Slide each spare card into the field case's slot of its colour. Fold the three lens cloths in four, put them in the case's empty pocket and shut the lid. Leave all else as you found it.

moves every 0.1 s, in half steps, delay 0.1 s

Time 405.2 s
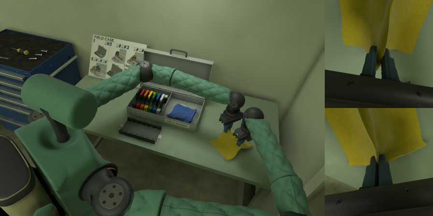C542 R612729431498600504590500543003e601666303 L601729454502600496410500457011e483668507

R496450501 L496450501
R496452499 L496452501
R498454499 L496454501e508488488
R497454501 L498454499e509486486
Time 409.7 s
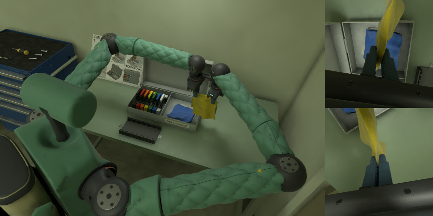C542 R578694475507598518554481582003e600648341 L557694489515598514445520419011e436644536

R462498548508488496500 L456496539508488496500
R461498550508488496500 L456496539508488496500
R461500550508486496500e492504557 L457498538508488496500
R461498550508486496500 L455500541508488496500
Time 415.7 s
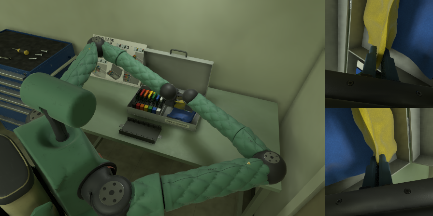C542 R555728502516580558527440575003e601668358 L531727510525580555473560425010e414655546

R491516478505500498500 L491518478504500499500
R490516480 L491518478504500499500
R492516480503500499500 L491514478
R492514482503500499500 L492512482503500499500
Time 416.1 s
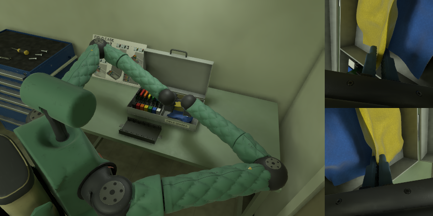C542 R554732497517579560527438574003e602672354 L530732506525578557473562426010e416657546

R493510485 L492510487
R493506489503500499500 L495508490
L496502492
hold
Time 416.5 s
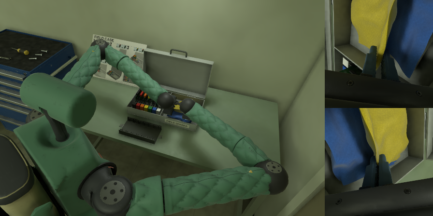C542 R553734495517577561526437573003e602674351 L529734504525578558473563427010e418659546

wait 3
L498498499
R497498501e500498506 L497498501
hold
hold
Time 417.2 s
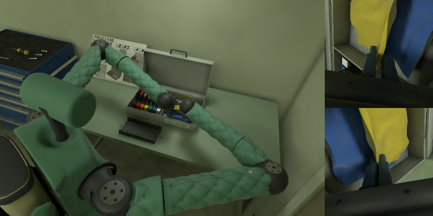C542 R553734495517577561526437573003e602674351 L529734503525578558473563427010e418659546

L496496499
hold
R497498497 L497498497501500498500
R496498494 L498500495503500499500
R495500492 L495502492
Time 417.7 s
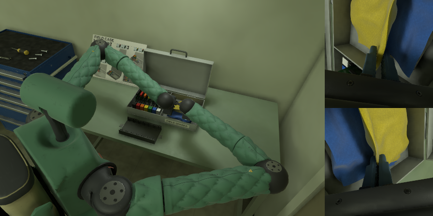C542 R553734495517577561526437573003e602674352 L529734504526578558474563427010e418659546

R495502490 L493502489
R496504488 L493504489503500499500
R496502488503500499500 L495504490e511504498
R498502489 L495502490
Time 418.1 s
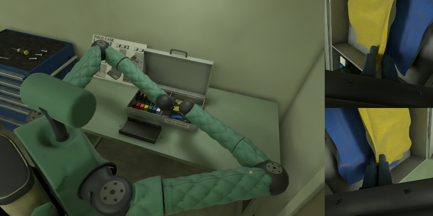C542 R552735493517577561526437573003e603674350 L528735502526577559474564428010e419660546

L496500492
R497500497
hold
hold
